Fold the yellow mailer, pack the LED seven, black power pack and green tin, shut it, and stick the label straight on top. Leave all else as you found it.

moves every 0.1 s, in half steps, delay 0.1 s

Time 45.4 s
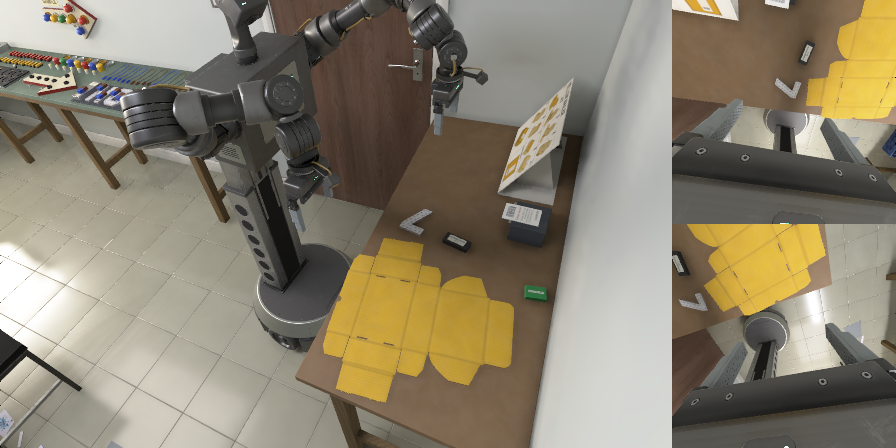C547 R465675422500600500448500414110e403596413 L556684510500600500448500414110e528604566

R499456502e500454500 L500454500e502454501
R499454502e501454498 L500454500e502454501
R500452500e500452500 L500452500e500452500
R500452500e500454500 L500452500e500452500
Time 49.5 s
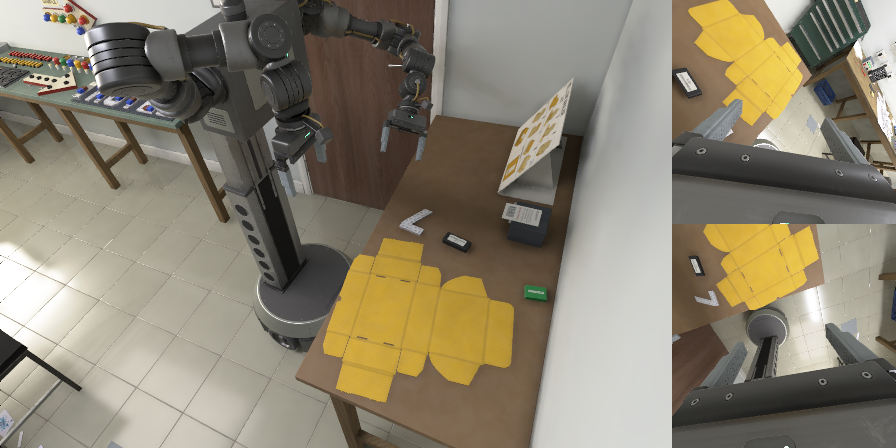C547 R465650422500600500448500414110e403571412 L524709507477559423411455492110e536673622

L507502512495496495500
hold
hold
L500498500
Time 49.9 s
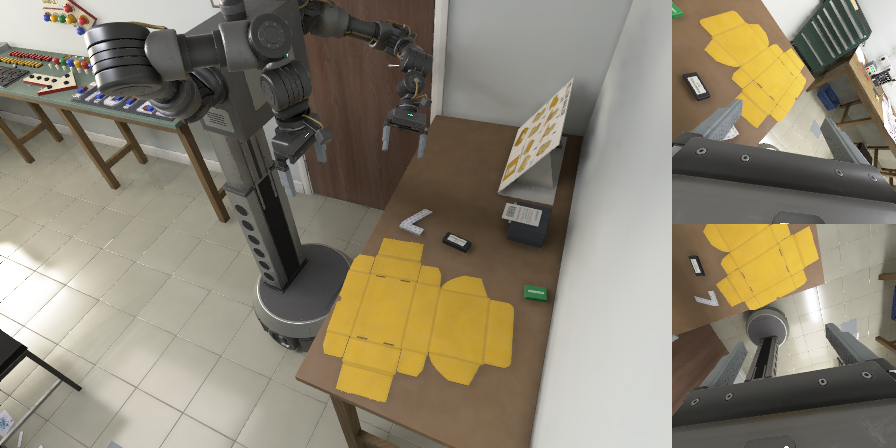C547 R465650422500600500448500414110e403571412 L525710508480558421410457492110e534674625

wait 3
L499500498
L494502492497500497500
L490504485493498496500e489522495
L485508479489498495500e479538494
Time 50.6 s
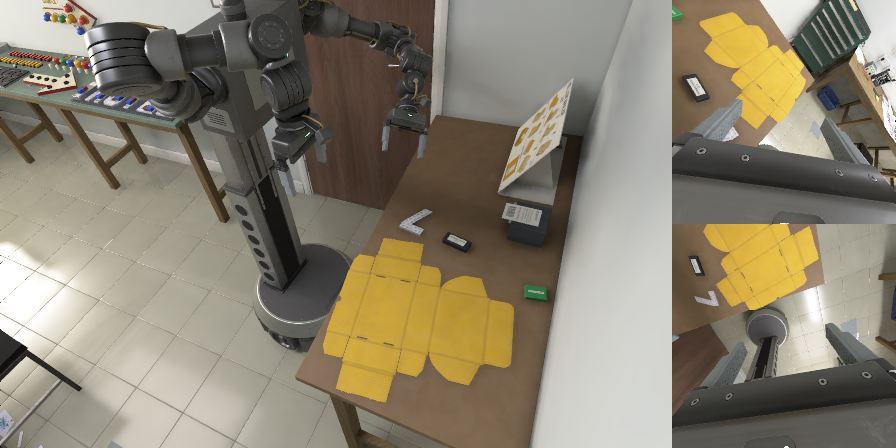C547 R465650422500600500448500414110e403571412 L524710507481557420409459492110e533676624

L482508474487496494500e471548492
L481512470486496492500e465556493
L480512468484492491500e455564492
L481516470482488491500e441574495
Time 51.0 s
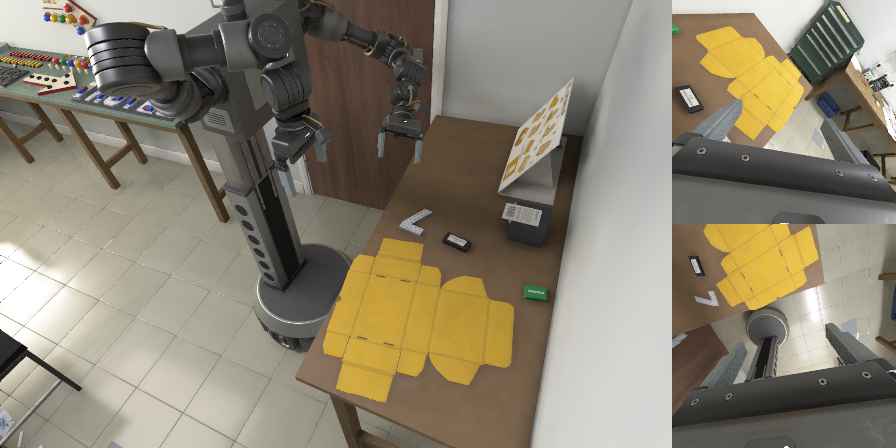C547 R465650422500600500448500414110e403571412 L520712501486550414408462493110e527686622

L484518473482482491500e428578499
L487524480484478491500e415582500
L492530490488474491500e404582503
L499540504494470492500e390580508
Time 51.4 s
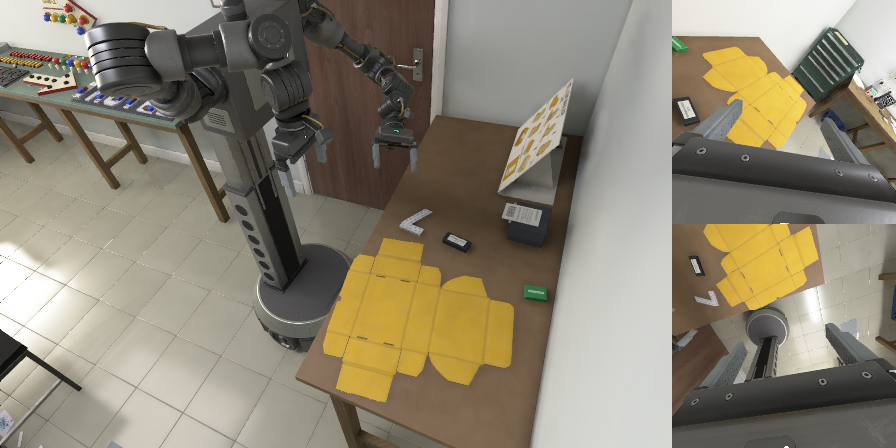C547 R465650422500600500448500414110e403571412 L518716497500541409407467485110e511702622

L503550519500466494500e377574511
L507560537505462497500e368566514
L506574555513460499500e360556519
L501586573520460501500e354544519
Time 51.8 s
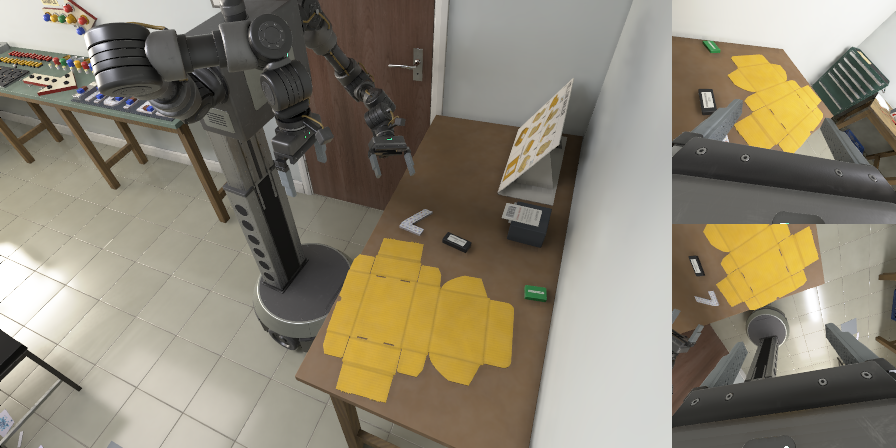C547 R465650422500600500448500414110e403571412 L519728504523543413413470462110e487715625

L495592588526462505500e354532519
L485598602531464508500e354520519
L476600612534468511500e360508519
L466598619538470514500e367498518
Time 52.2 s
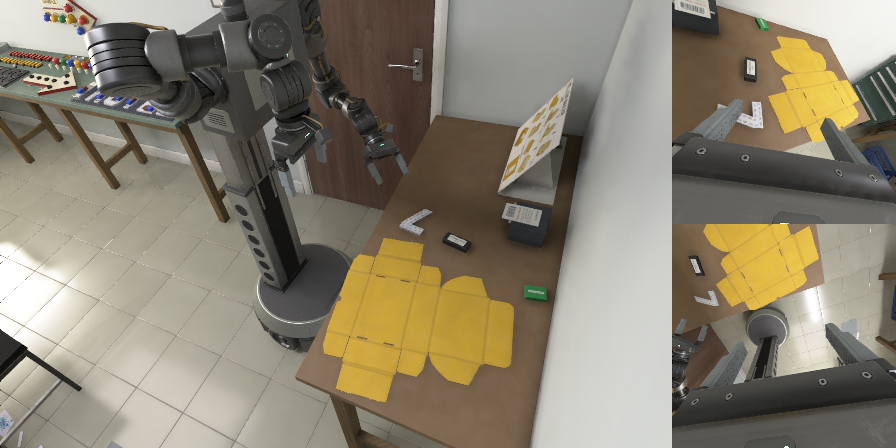C547 R465650422500600500448500414110e403571412 L516746522539560430426476438110e460719629

L459590622537474516500e376490516
L452582618535478516500e387484513
L448568608531482516500e402480511
L449558596527486515500e417480509
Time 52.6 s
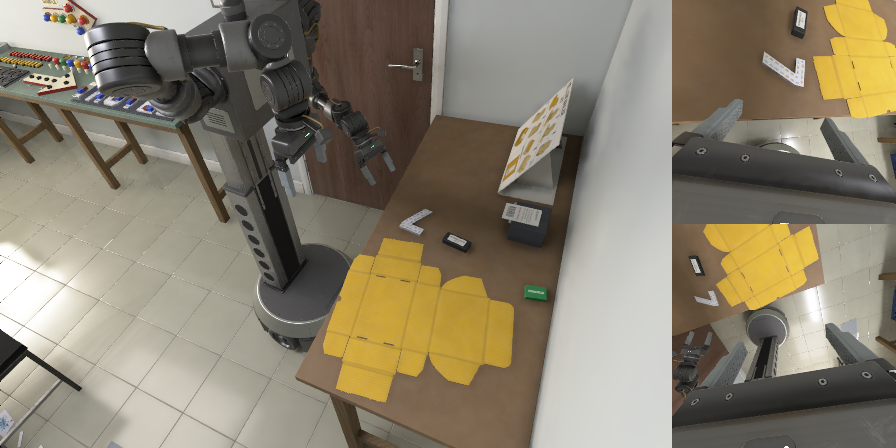C547 R465650422500600500448500414110e403571412 L507763545540578452438485423110e438716633

L456544581523488514500e432480505
L465532561518492511500e449484503
L475520541512494507500
L488510522
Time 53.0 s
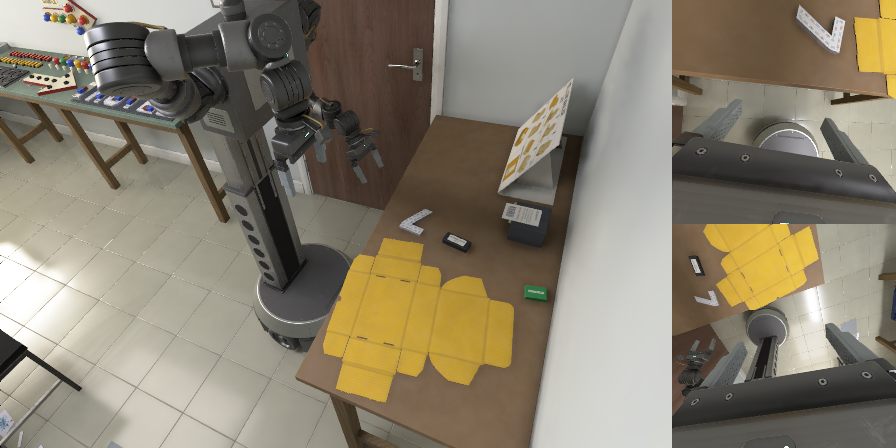C547 R464650422500600500448500414110e403571412 L500770558536586465444490418110e427713634

hold
hold
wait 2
R500502500500498500500
R503506503500496500500
